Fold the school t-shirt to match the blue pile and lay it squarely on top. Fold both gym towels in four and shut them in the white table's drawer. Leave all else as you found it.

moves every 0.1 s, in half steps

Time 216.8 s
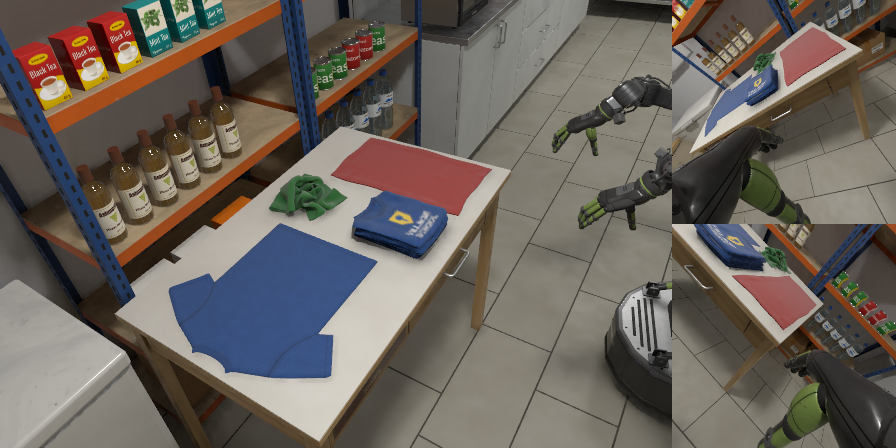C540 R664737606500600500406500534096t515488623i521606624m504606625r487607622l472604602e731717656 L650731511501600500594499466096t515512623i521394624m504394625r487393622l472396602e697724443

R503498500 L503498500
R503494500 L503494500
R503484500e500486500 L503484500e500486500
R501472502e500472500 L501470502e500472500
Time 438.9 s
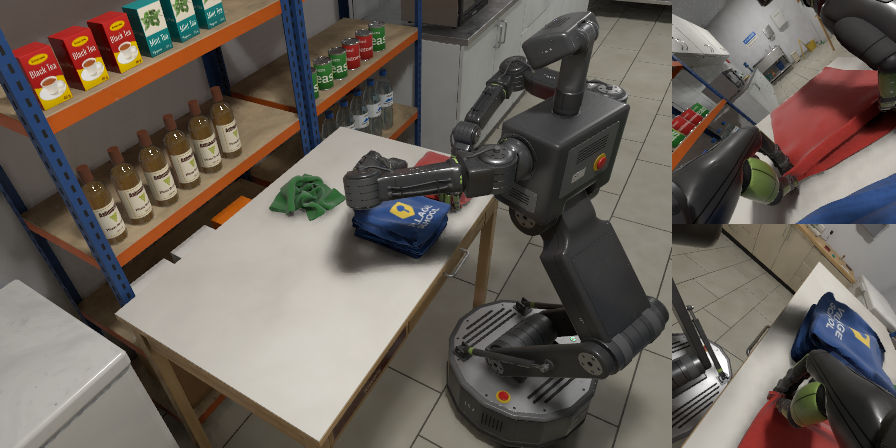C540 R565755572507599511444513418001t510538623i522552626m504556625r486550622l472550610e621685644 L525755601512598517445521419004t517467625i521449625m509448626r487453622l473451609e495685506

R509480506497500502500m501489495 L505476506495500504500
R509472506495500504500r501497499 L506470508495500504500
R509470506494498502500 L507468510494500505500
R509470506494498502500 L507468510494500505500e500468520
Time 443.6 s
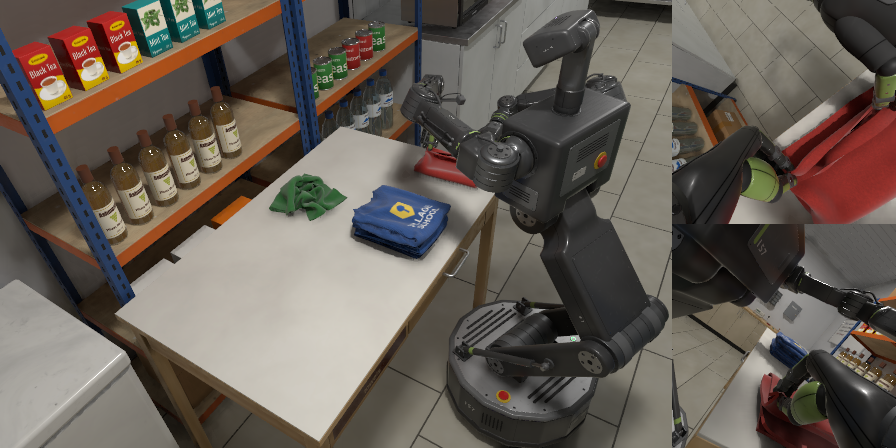C540 R597748617467582453453443433000t510541623i522552626m504557626r487549622l472549610e693708646 L556749645467582453454443432000t517465625i521449626m503454625r487453622l473451609e538674583

Le504510505
hold
R500498497 L500498497500500500500
hold
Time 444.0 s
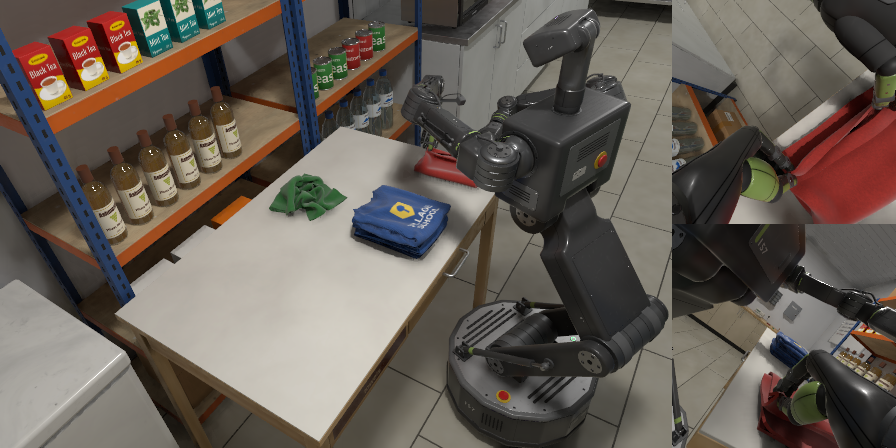C540 R597748617467582453453443433000t510541623i522552626m504557626r487549622l472549610e693708646 L556749645467582453454442432000t517465625i521449626m503454625r487453622l473451609e538675583

hold
Rt509532484i496477489 L499496498t502463482i498522489
R500500497t507521490i498486494m501493496r500503500l499505500 Lt501473488i499512494m502502497r500494501l498495501
Rt505500499i499505500m500504498r500513500l499512501 L499498498t499494497i500494500m500488501r500487501l497487502
Rt505485501i499515499m500511499r500517500l500519500 Lt498510500i500484500m500483501r500479500l499483501
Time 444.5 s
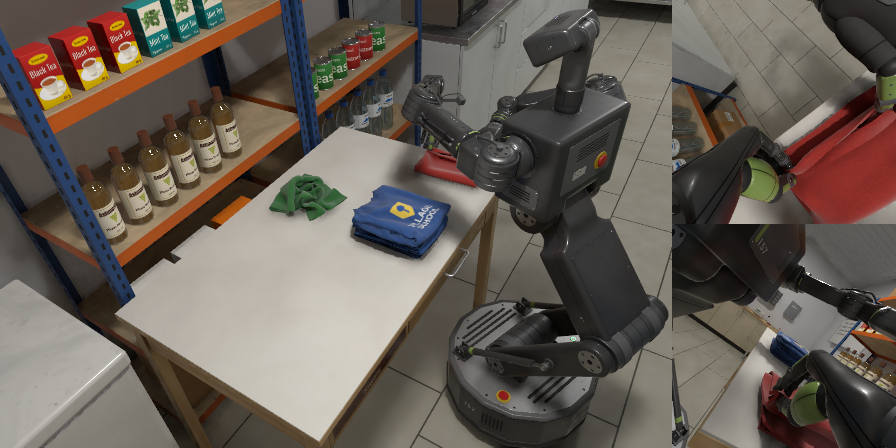C540 R597749617467582453453443433003t511539623i523556627m504559625r487557622l471557610e693708646 L556749645467582453454442432003t517463624i521444626m503447626r487445622l471443610e538675583

Rt505483501i499516499m500512499r501514499l500515500 Lt497513500i500484500m501480500l501483500
Rt504483501i498514498m500510500r501510499l501507499 Lt497515500i500485498m502484499
Rt501492500i499507499m500504500l501506499 Lt499507500i500494499m501492499r500496500l501494499
Rt500499500i499501500r500503500 Lt500501500i500499500m500498500
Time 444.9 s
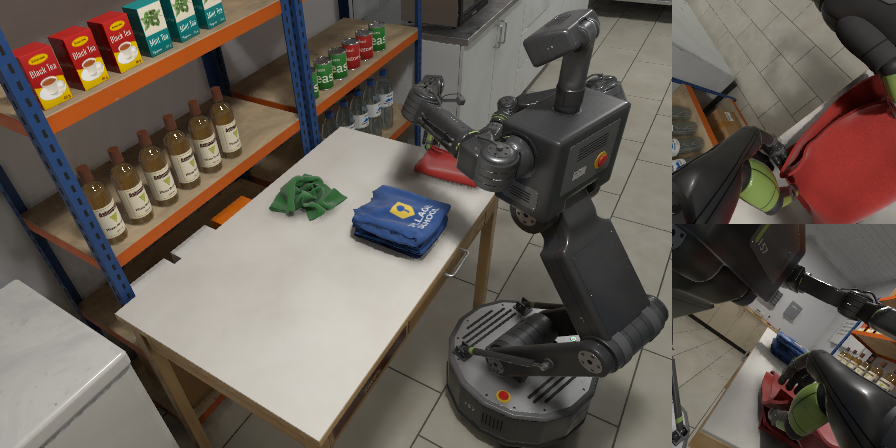C540 R597749617467582453453443433034t516522624i521571625m504570625r488569621l472570609e693708646 L556749645467582453454442432034t515478624i521429625m504429625r487431622l472429609e538675583

Rm500499500 Lm499501500
R499498498l500501500 L500500497t500498500i500502500e499512498
R500500500i500499500 Lm500501500e498518501
L500502497
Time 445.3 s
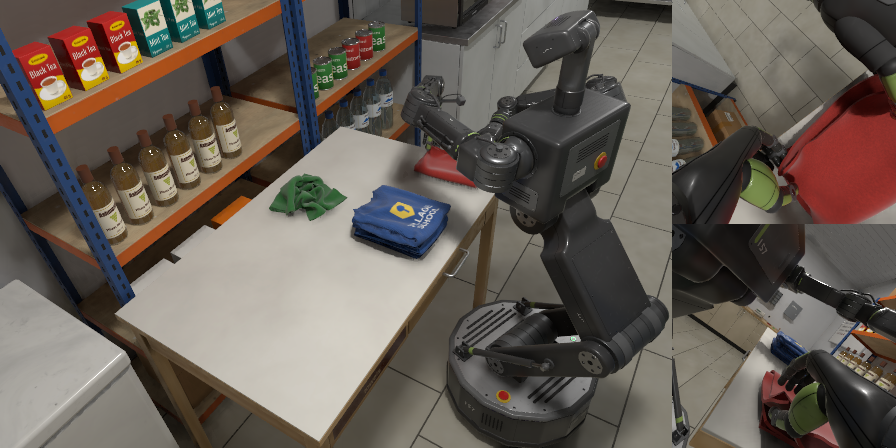C540 R597749618467582453453443433031t516524624i521570625m504569625r488570621l473572609e693708646 L556749645467582453454442432030t515476624i521431625m504430625r487431622l472428609e538677583

R500500500 L499500498
R500502497 L500502497e500514500
R502500499 L502500499e501516502
R505498504 L504496505e508516504
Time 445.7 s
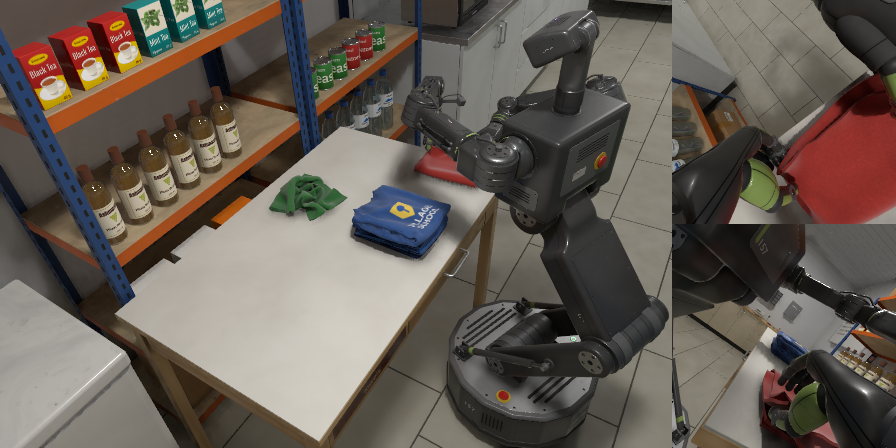C540 R597749618467582453453443433031t516524624i521569625m504569625r488570621l473572609e693708646 L556750646467582453454442432030t515476624i521431625m504431625r487431622l472428609e538679583

R508494511 L507494510e517514510
R513492518e503498500 L512492513e525518514
R516486521e508488501 L516488518e531520514
R516480521e506488501 L514484519e534518515
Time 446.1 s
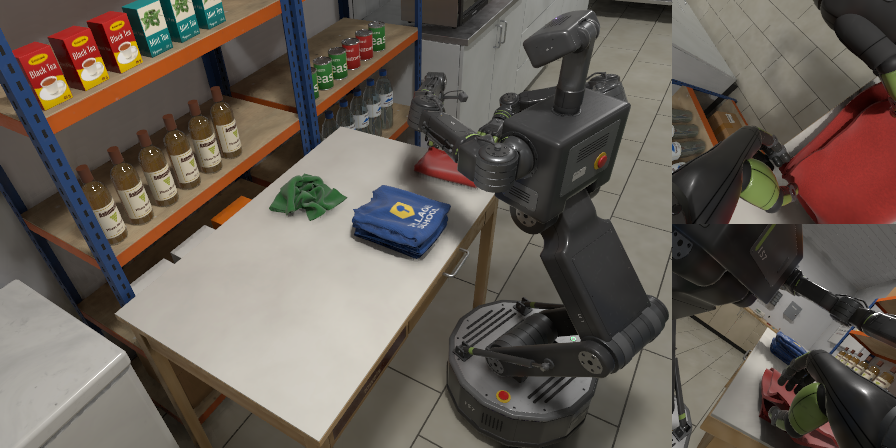C540 R600747622467582453453443433031t516524624i521569625m504569625r488570621l473572609e695707646 L559748650467582453454442433030t515476624i521431625m504431625r487431622l472428609e542682585

R514478519503500498500e508484501 L514480519502500499500e532514513
R514472519508500494500 L514476519506500495500e520508507
R514464519513498490500 L512468519512500493500
R512458516514498489500 L510460517514500492500
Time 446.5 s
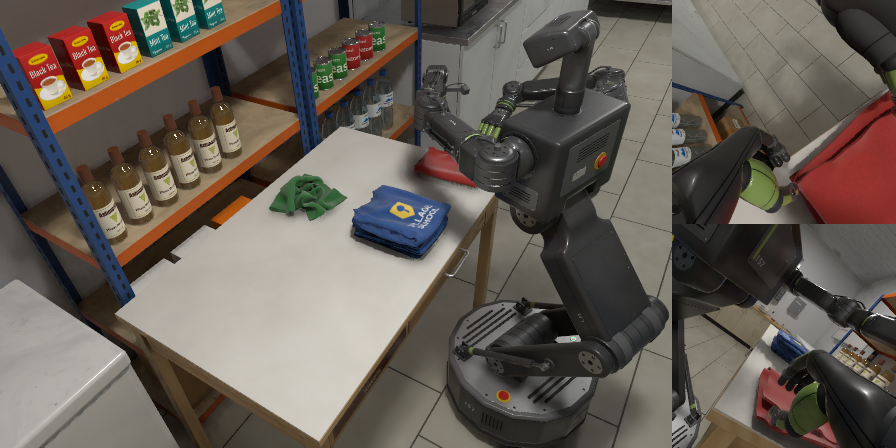C540 R604741627472586458451450429031t516524624i521569625m504569625r488570621l473572609e697702646 L562743655470585457452448429030t515476624i521431625m504431625r487431622l472428609e545683587

R510454513514500489500 L508456517516500491500
R507454510514506489500 L504458512514498489500
R502458503514510489500 L498458504514496489500
R498460501514514489500 L494456499516492491500
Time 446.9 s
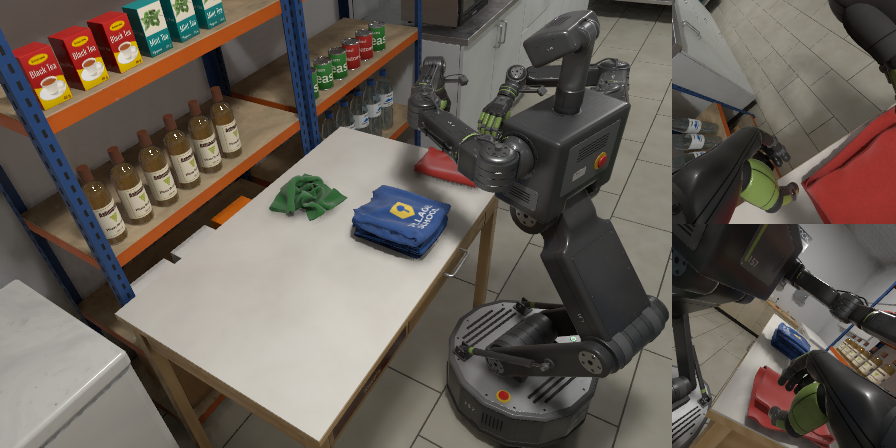C540 R605733630477592469444462427031t516524624i521569625m504569625r488570621l473572609e699696647 L563734658478592466450460423030t515476624i521431625m504431625r487431622l472428609e541680585

R497462500513518488500 L489458496516488491500
R496466501512518489500 L486462495516488491500
R496468501510516490500 L485464494514488492500
R493472500510514493500 L485466494512488493500
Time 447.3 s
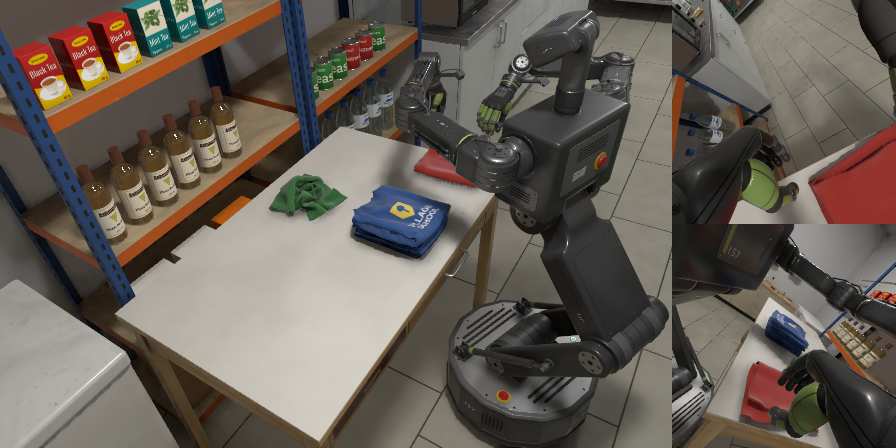C540 R604726631482596480432473432031t516524624i521569625m504569625r488570621l473572609e701691647 L561727658486596475455471415030t515476624i521431625m504431625r487431622l472428609e531677579

R494474499510514493500e501476502 L486470491512490493500
R494478499508512494500 L486476491511492494500
R494482499506508495500 L487480490508494497500
R498492497503504498500 L492488493503496498500
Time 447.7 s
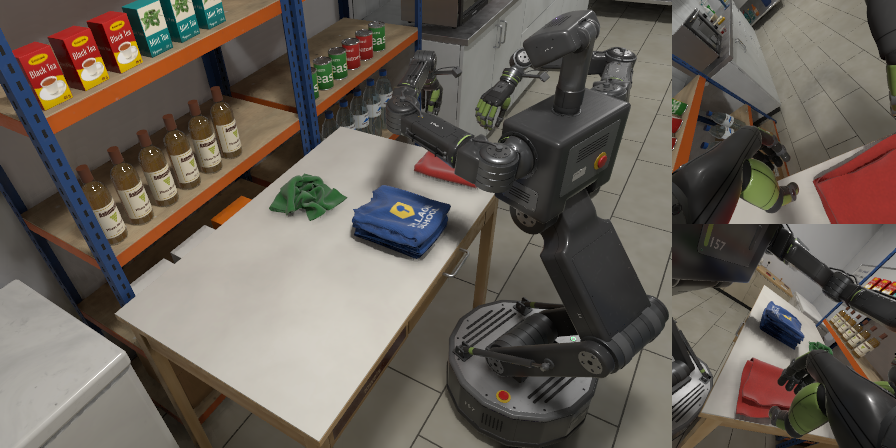C540 R603722632484598486426479436031t516524624i521569625m504569625r488570621l473572609e701687647 L558722657491598481459479411030t515476624i521431625m504431625r487431622l472428609e525675575

R500496497 L498494497
hold
hold
hold
hold
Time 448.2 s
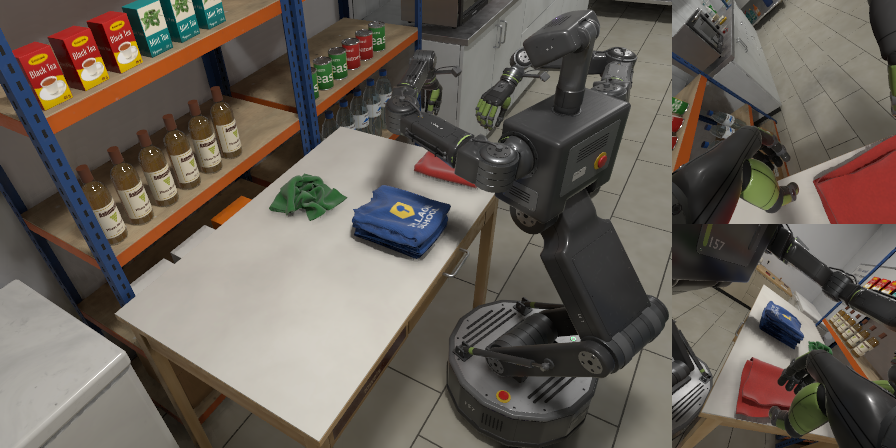C540 R603722632484598486426479436031t516524624i521569625m504569625r488570621l473572609e701687647 L558722657491598481460479411030t515476624i521431625m504431625r487431622l472428609e525675574

R498498494 L496498495
L495498494
R496498495
R498498497
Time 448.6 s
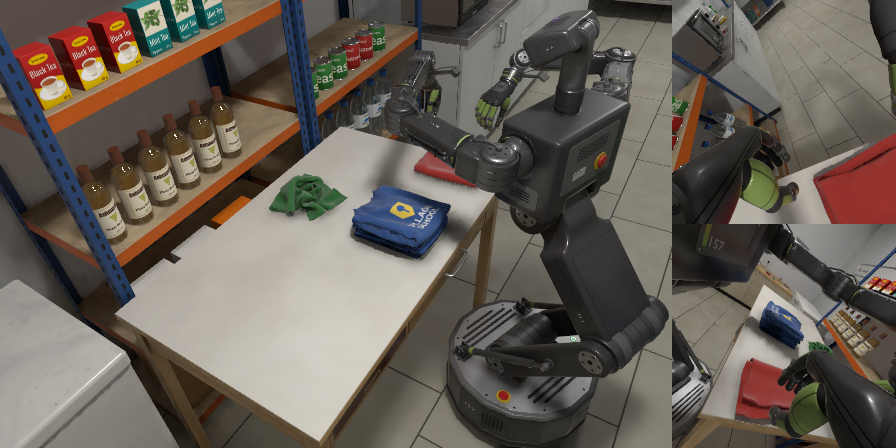C540 R603722631484598486426479436031t516524624i521569625m504569625r488570621l473572609e700687647 L558722656491598481460479411030t515476624i521431625m504431625r487431622l472428609e524675574

hold
hold
R486496508500510497500t500501500i500499500r500498500l500498500 L487496492503500500500t500498500r500501500l500502500
R472496516500520497500t500509498i500495499m500498499 L473494488504498499500t501491498i500504499m500502499
R468494517500524497500t500504500i500498500m500499500 L468494487506498498500t500496499i500502500m500501500
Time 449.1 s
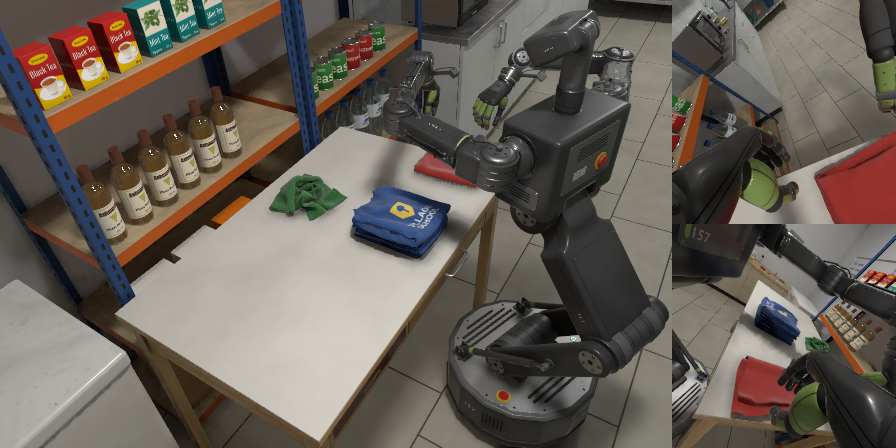C540 R600722633484598487421480442028t516526624i521568625m504569625r488568621l473571609e699687648 L555722655491598482460480410027t515473624i521432625m504431625r487431622l472430609e522675572

R470494517502522496500t500512497i500494498m500497499 L472496486505498496500t501490497i500505499m500503499e479496478
R472494519502520496500t500499500i500499500m500500501 L475496486505498496500t500501500i500499500m500499500e480500480
R474496519500522497500t500507498i500495499m500498499 L474494489506498498500t500495499i500502499m500501500e481504482
R470494520500524497500t499493502i500503501m500500501 L472494489506498498500t499504502i500499501m500499501
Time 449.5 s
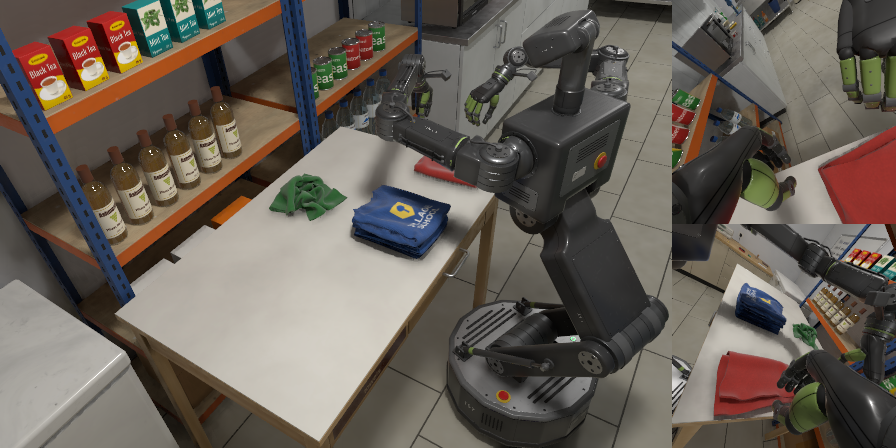C540 R594721638485598490412482455019t516532622i521564624m504568625r488568621l473570609e696686649 L549721654494599486461485409020t516468623i521434624m504432624r487432622l472430609e517676567

R467494520502524496500 L469494486506498498500t500498500i500502500m500501500
R466494521502524496500i500504501 L466496485506498498500t500507502i500498501m500500501
R467494522502526496500t500497501 L466496485506498498500t500505501
R465496524502526496500 L466494485506498498500
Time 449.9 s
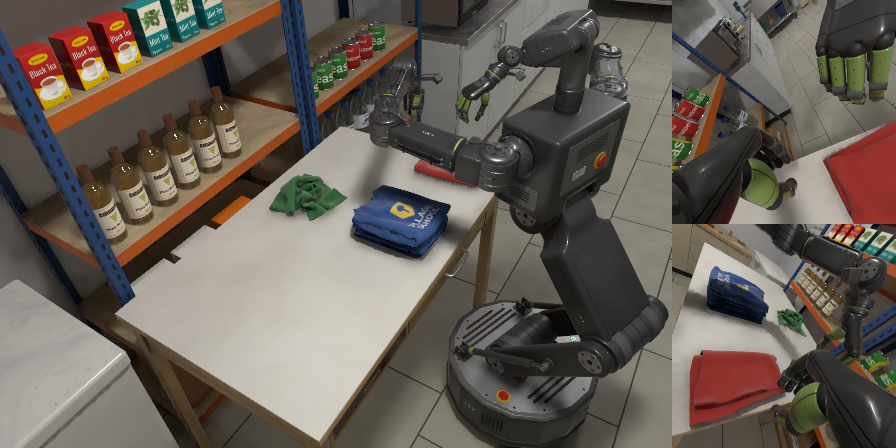C540 R587721643487599493405486472025t515527624i521567625m504567625r488568621l473570609e690685652 L542721651495599490462489408024t515472624i521434625m504432625r487432622l472430609e512677562

R465494524503526498500 L465494484506498498500
R465494524502528496500 L465494484506498498500
R464494522502528496500 L466494485506498498500
R464494522502526496500e466486508 L466494485505498496500
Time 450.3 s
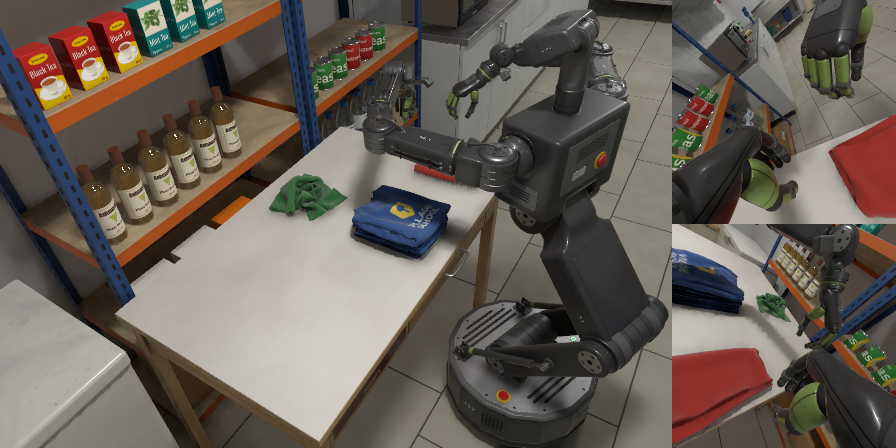C540 R579720649489599496401489492026t515526625i521567625m504567625r488568621l473570609e684683654 L535720649497600495463494407026t515473624i521433625m504432626r487432622l472430609e508678557

R465494524502526496500e466484508 L468496484505498496500
R465494524502526496500e463486508 L469494486506498498500
R467494522502526496500e465490506 L469494486506498498500
R470494520502524499500e464488505 L470492487506498498500
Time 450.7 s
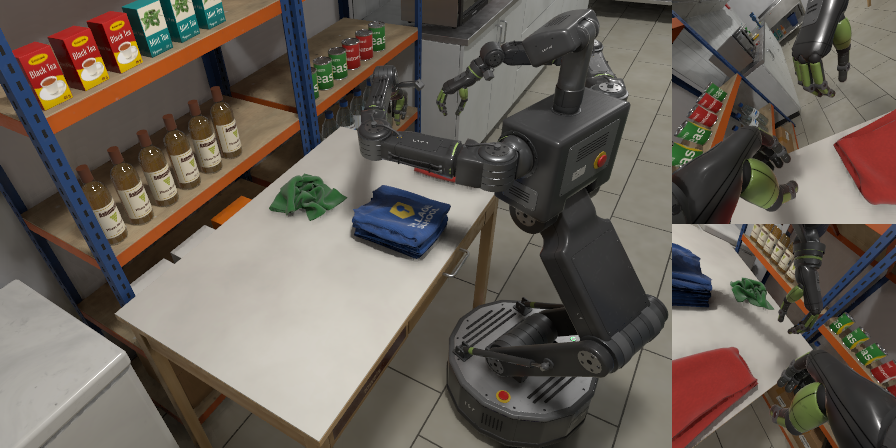C540 R572719655492600499401492511026t515526625i521567625m504567625r488568621l473570609e676679655 L528719647499600499465499406026t515473624i521433625m504432626r487432622l472430609e505680551

R473496518502520499500 L473496488506498498500
R473494518502520496500 L474494489506498498500
R473496518502520496500 L474498489
R470494520500522497500 L473496488504498499500
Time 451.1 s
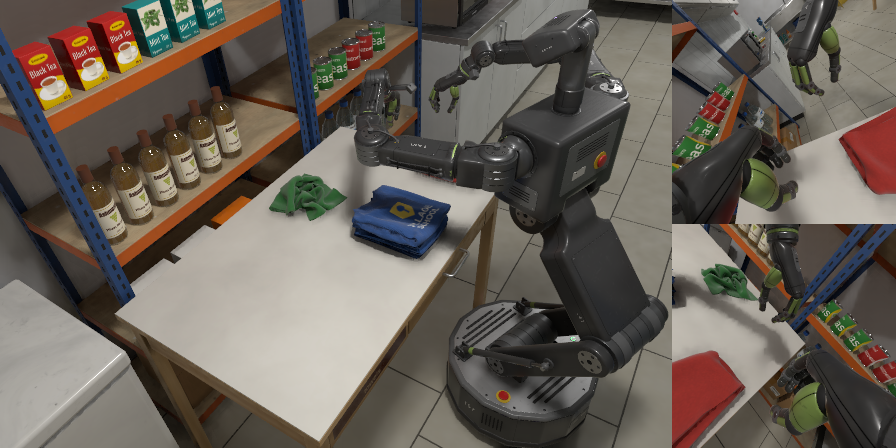C540 R566719659494600501404494526026t515526625i521567625m504567625r488568621l473570609e669677656 L522719645500600502466502406026t515473624i521433625m504432626r487432622l472430609e503681547

R470494520500522497500 L473494488506498498500
R481496512502514499500 L483496490
R496498501503506500500 L494498495e498496497
R503498498
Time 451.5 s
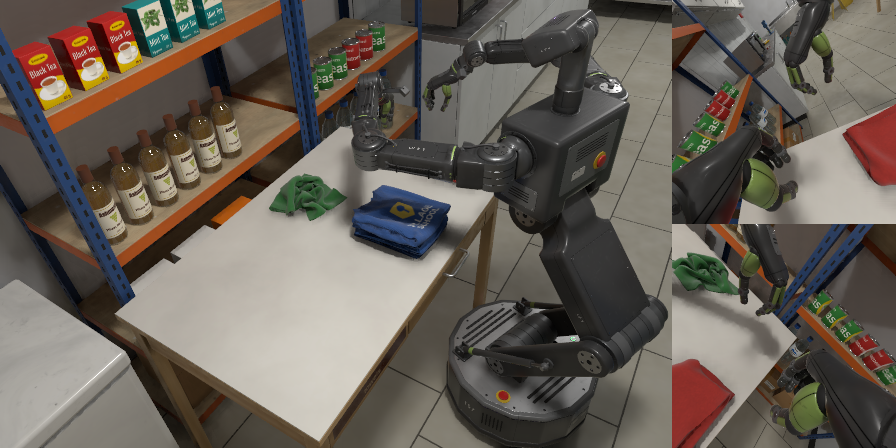C540 R562718662495600501407495537026t515526625i521567625m504567625r488568621l473570609e664676656 L518718643502600505467505406026t515473624i521433625m504432626r487432622l472430609e502682544

hold
hold
hold
R502498499 L502498499
R503498500 L504496499
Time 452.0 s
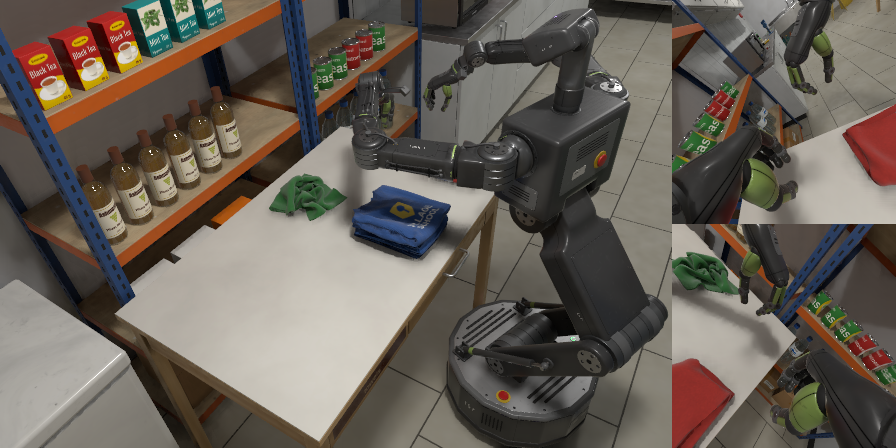C540 R562718662495600502407495537026t515526625i521567625m504567625r488568621l473570609e664676656 L518718643501600505467505406026t515473624i521433625m504432626r487432622l472430609e502681544

hold
hold
L502498499
hold
B500503503
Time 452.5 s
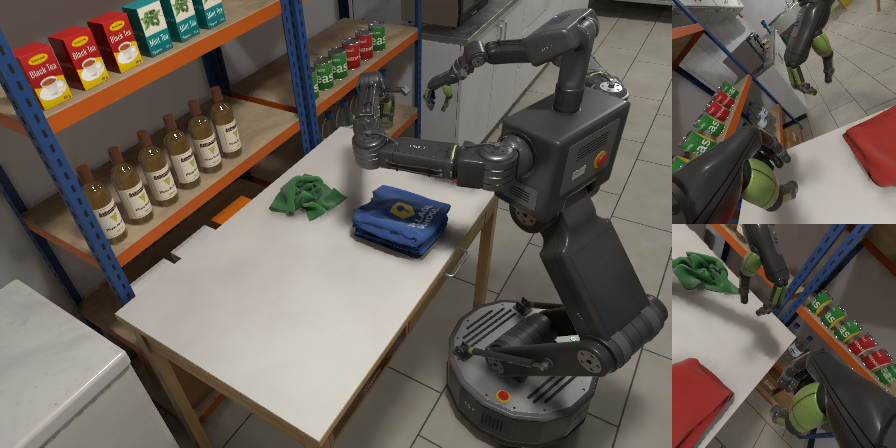C540 R562718662495600502407495537026t515526625i521567625m504567625r488568621l473570609e664676656 L519718644501600505467505406026t515473624i521433625m504432626r487432622l472430609e502681545

B500512511
B499525523
B498537535
B497547544
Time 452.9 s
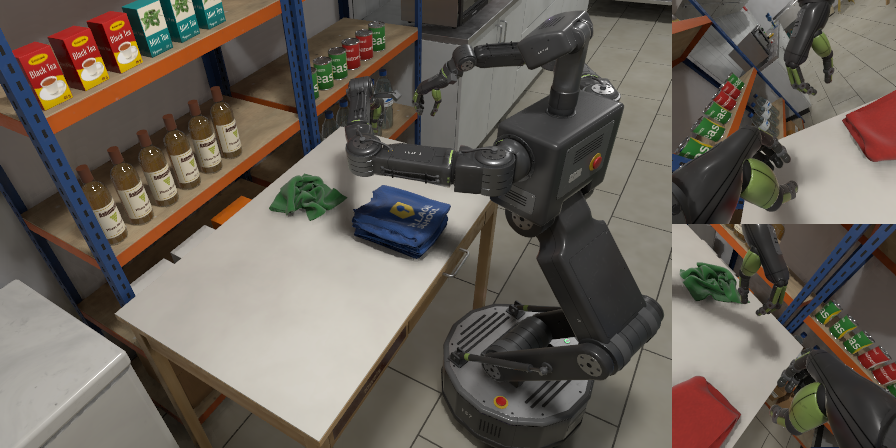C540 R548719653495600501405494531026t515526625i521567625m504567625r488568621l473570609e649676652 L506718632501600504473504404026t515473624i521433625m504432626r487432622l472430609e494681531

B496554551
B495558554
R506496501500500500500 B495558555
B496555552
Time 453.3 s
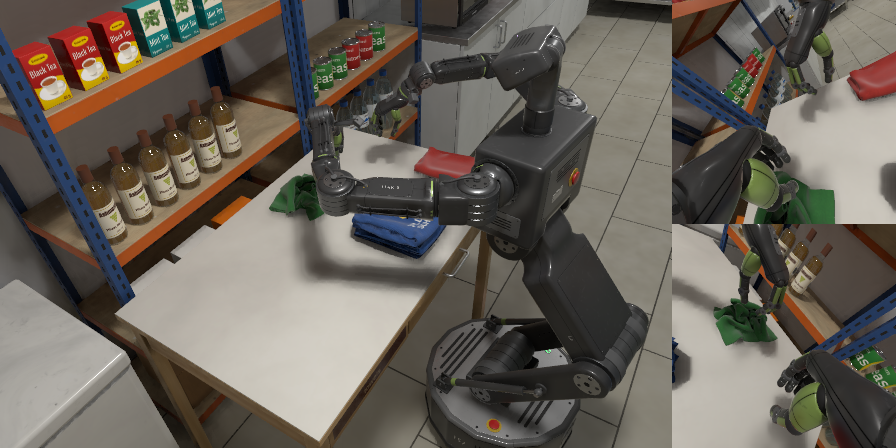C540 R511718622495600501401495515026t515526625i521567625m504567625r488568621l473570609e613676639 L473718594501600505488505401026t515473624i521433625m504432626r487432622l472430609e479681494

B497550547
R504500502 B497542539
B498531529
B499518517
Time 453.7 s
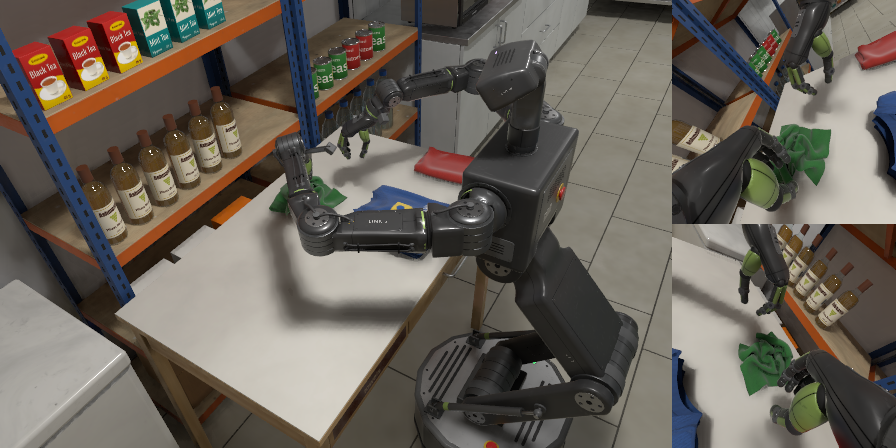C540 R488718595495600501400495503026t515526625i521567625m504567625r488568621l473570609e587676625 L453718563500600506500506400026t515474624i521433625m504432626r487432622l472430609e471681465

hold
hold
hold
hold
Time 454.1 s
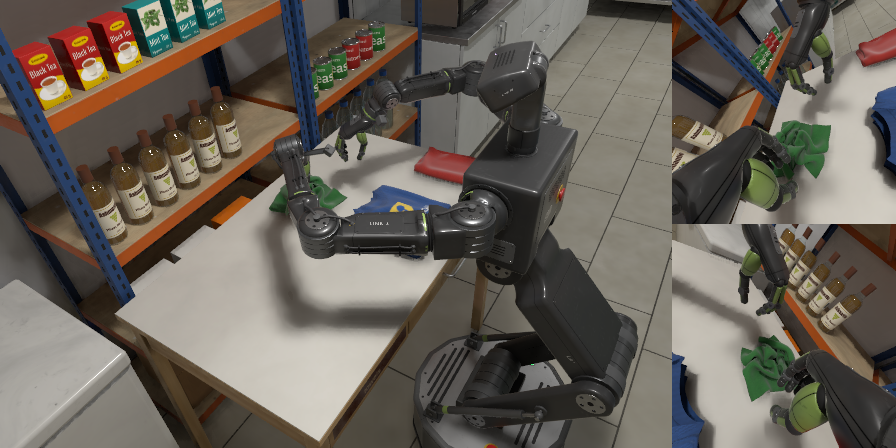C540 R487719595495600500400495502026t515526625i521567625m504567625r488568621l473570609e585676623 L453718562499600505501505400026t515474624i521433625m504432626r487432622l472430609e470681463

hold
hold
hold
hold
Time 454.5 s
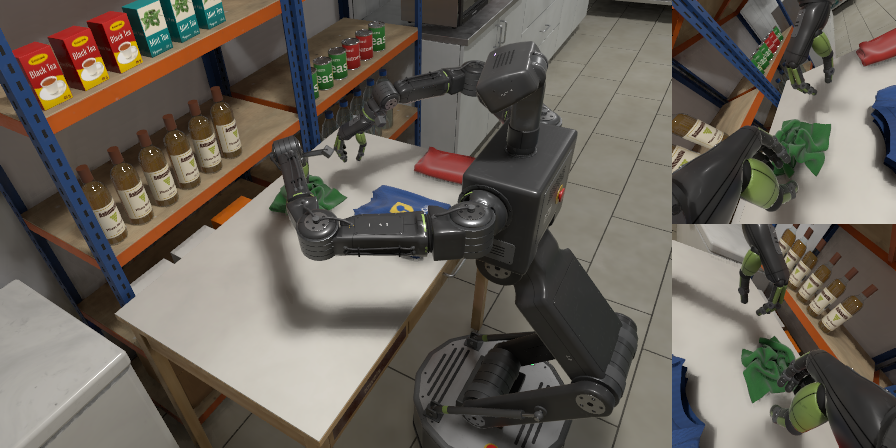C540 R486718594495600500400495502026t515526625i521567625m504567625r488568621l473570609e585676623 L452718561500600505501505400026t515474624i521433625m504432626r487432622l472430609e470681463

hold
hold
R497506500 L501506504500502500500t500498500i500501500m500501500r500502500l500502500
R490514500 L500514510500504500500t500493498i500503499m500503499
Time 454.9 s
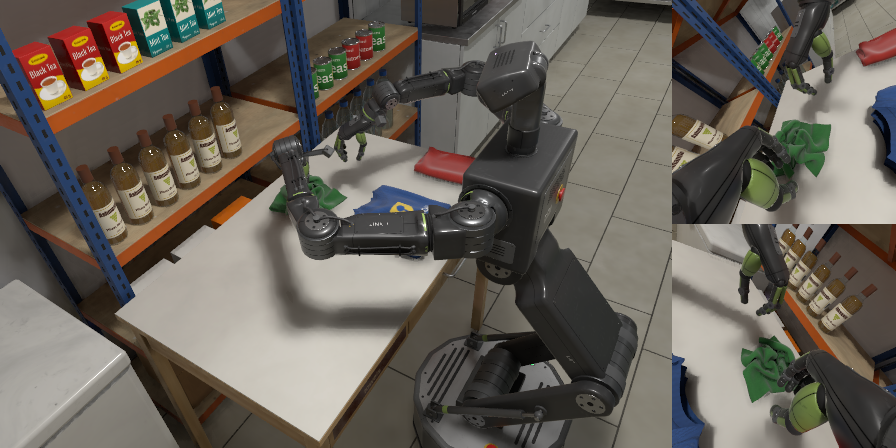C540 R486719594495600500400495502026t515526625i521567625m504567625r488568621l473570609e584676623 L452719562500600505501505400026t515473624i521433625m504432626r487432622l472430609e470681463

R486520501 L499522516500506500500t500496499i500502499m500502499
R482524503500498500500 L499526518500508500500t501492498i500504499m500503499
R481530504 L500532520500510500500t501490498i500505499m500503499
R481534502 L501534522500510500500t501489497i500505499m500503499
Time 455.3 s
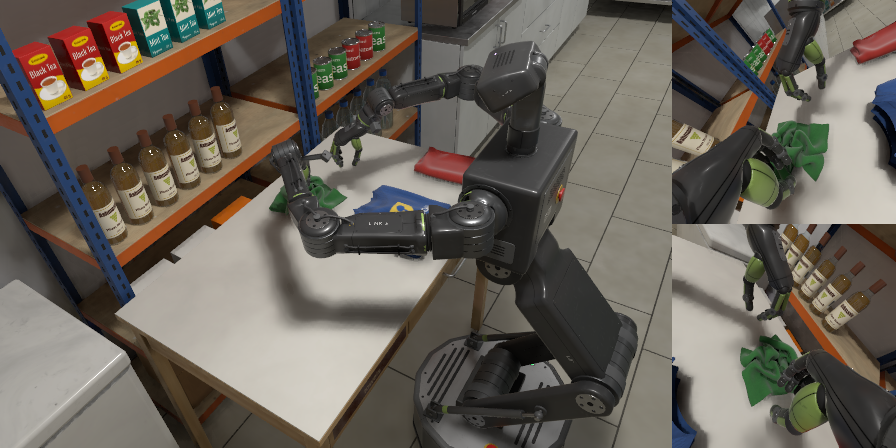C540 R482725595495600500400495501026t515526625i521567625m504567625r488568621l473570609e581679622 L452725566500600505495505400013t516465622i521437624m504436625r487434622l472432609e471685468

R481538502501498502500 L501540522500510500500t499507502i500497501m500499501
R480540503 L500540523501510502500
R483542500500498500500 L500544520501512502500
R486544501 L502544519500512500500
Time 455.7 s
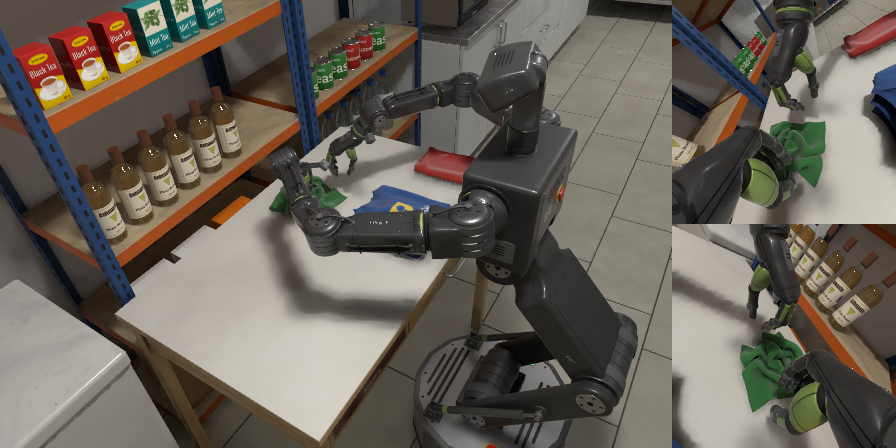C540 R478734596495600500400495500026t515526625i521567625m504567625r488568621l473570609e577684620 L452734571500600505486505401020t515470624i521435625m504435625r487434622l472432609e472690475

R488544501 L501546514500510500500
R490544500e490518493 L502546513500508500500
R492540499 L503544510500506500500
R492538499 L502540509
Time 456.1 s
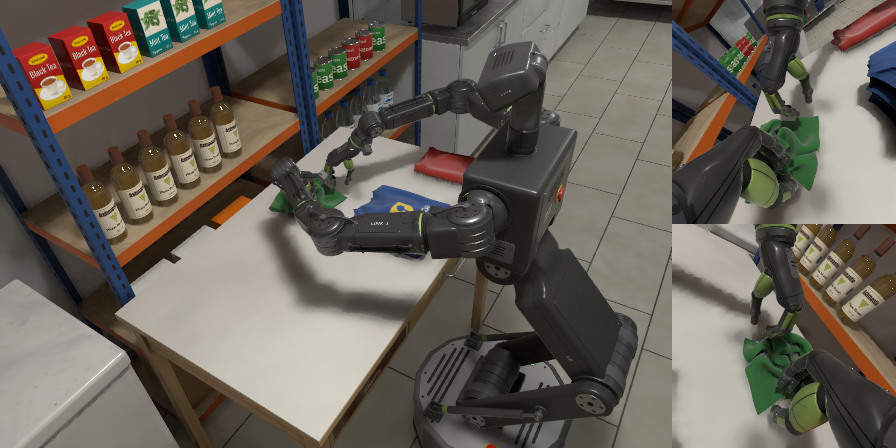C540 R475743596495600500400495500026t515526625i521567625m504567625r488568621l473570609e575688619 L452744574501600505480505402022t515471624i521435625m504435625r487434622l472432609e475696480

R496538498 L502536506501502502500e508512517
R497532500 L504534505501502502500
R499526498 L502526503
R499520498 L501520502500502500500
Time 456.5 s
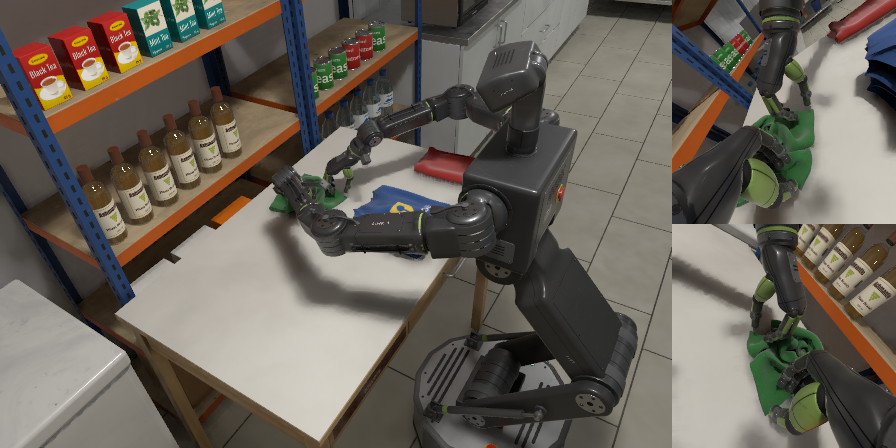C540 R474751596495600500400495500026t515526625i521567625m504567625r488568621l473570609e574692618 L452752576501600505479505402022t515471624i521435625m504435625r487434622l472432609e476699483

R500510497 L502510499
hold
L502498499
hold
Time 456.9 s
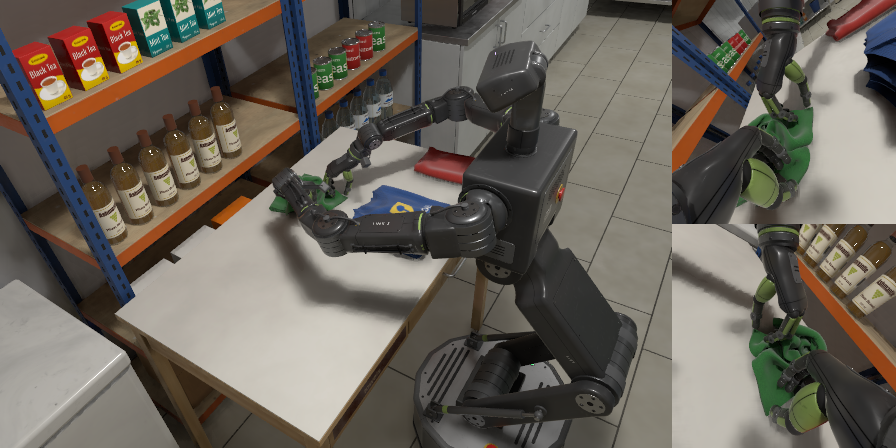C540 R474753596495600500400495500026t515526625i521567625m504567625r488568621l473570609e573693617 L452754576501600505478505403022t515471624i521435625m504435625r487434622l472432609e477699484

hold
R502498499 L501498494t500499500m500501500r500504500l500503500
R502500499 L500498490t501495499i500501500m500502499r500506500l500506500
R502502499 L499498488t500498500i500502500m500502500r500502500l500502500
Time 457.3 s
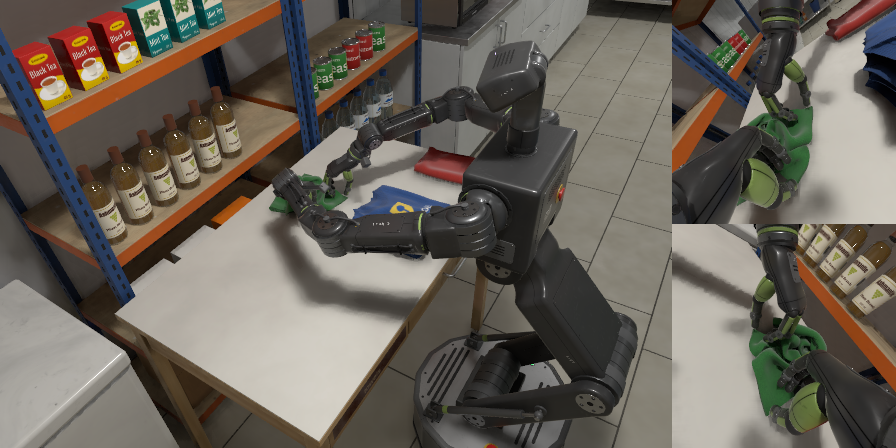C540 R474753596495600500400495500026t515526625i521567625m504567625r488568621l473570609e573693617 L451754575501600505478505403020t515470624i521435625m504436625r487437622l472435609e476700483

R503502498 L497500490t501495499m500501500r500503500l501503500
R503502498 L500504493t501491498i500504499m500502500l501502500
R503502498 L501506494t500501500i500501500m499500500r500498500l500498500
R502500499 Lm500499500l500497500
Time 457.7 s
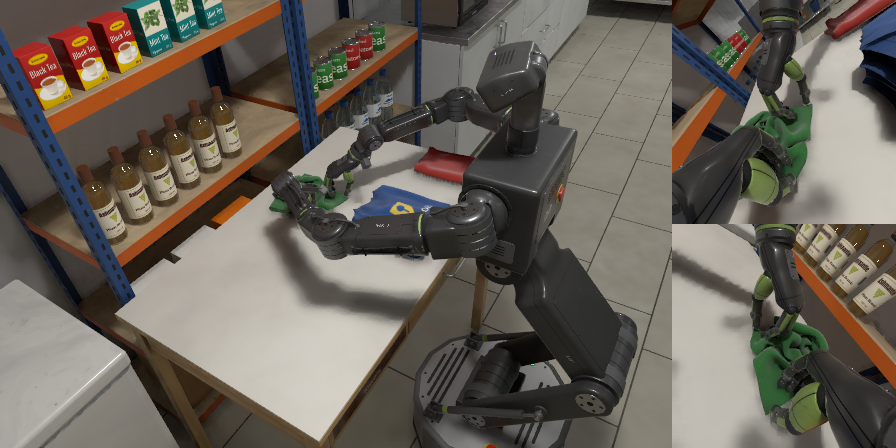C540 R474754596495600500400495500026t515526625i521567625m504567625r488568621l473570609e573694617 L451755574501600505478505403011t516463623i521438625m504438625r487439622l473437609e476700482

Lm500499500
L502498499
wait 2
R502498499
R502500499 L502500499
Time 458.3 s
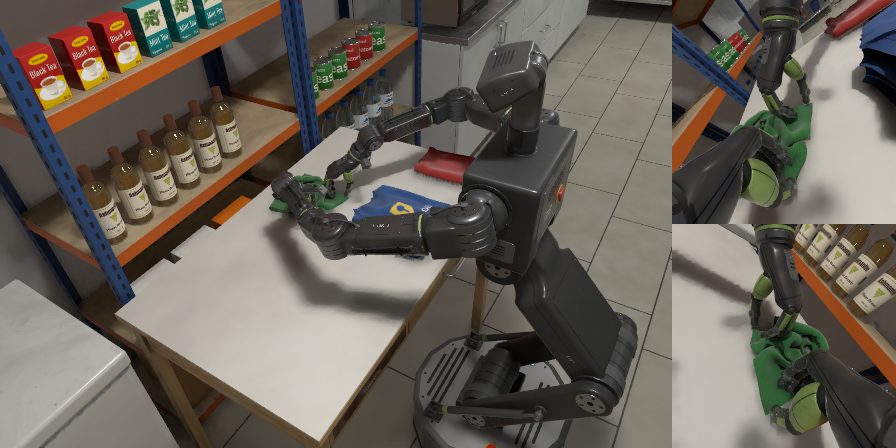C540 R474754596495600500400495500026t515526625i521567625m504567625r488568621l473570609e573694617 L451755574501600505478505403017t515469624i521437625m504437625r487436622l473434609e476700482

R502504499 L502504499
R502506499 L503506498
R502506499 L503504498
R502506499 L502504499
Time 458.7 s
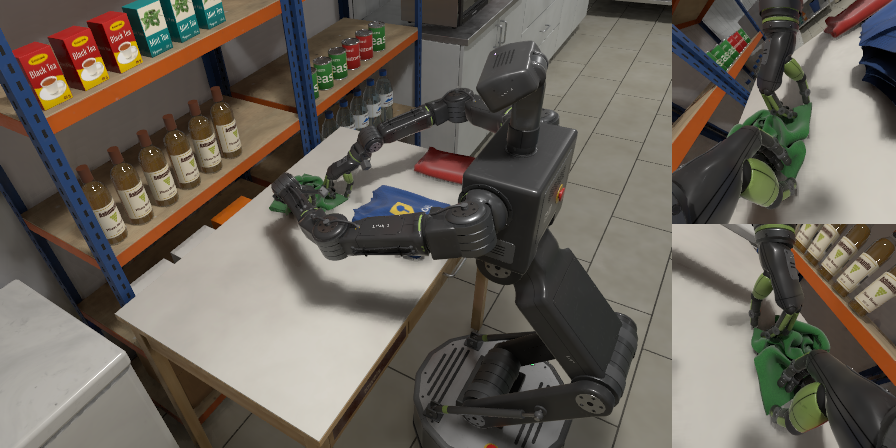C540 R474755596495600500400495500026t515526625i521567625m504567625r488568621l473570609e573694617 L451756574501600505478505403017t515469624i521437625m504437625r487436622l473434609e477701482

R502506499 L502506499
R502506499500498500500
R502508499 L502506499i500499501
R502508499500500500500
